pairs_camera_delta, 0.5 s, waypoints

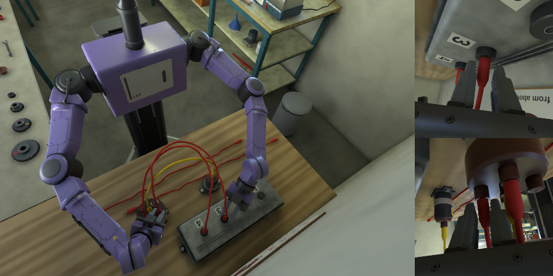R -174 270 817, 13 -21 97, -96 -25 8, 20. L 73 285 854, -45 86 26, 83 51 -24, 24. Base. Camera 988, 7 -53 -85

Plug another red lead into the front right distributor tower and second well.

R: position x=+2 y=+43 z=-91 rotation rx=-2.7 ry=+15.2 rz=+25.6 | L: position x=+90 y=-113 z=+28 rotation rx=+6.6 ry=+7.0 rz=-1.6 | base forward=+0 left=+0 turn_left=+0.0
